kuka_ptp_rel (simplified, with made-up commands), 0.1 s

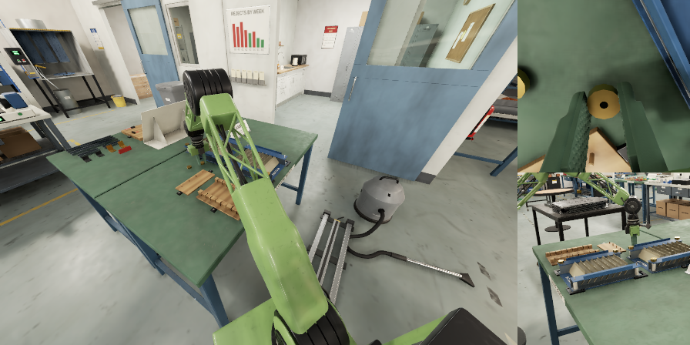R joints -5 47 81 0 52 -8, 985 76 16, 0 0 -100, 22 -98 0, 26. Torso joints 542. Base. Camera 19 156 628, 72 -35 -60, -44 -90 0

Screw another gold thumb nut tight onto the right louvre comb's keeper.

PTP_REL {A1 0.09, A2 -0.89, A3 -0.67, A4 0.00, A5 1.48, A6 -0.59}
GRIP(0.0)
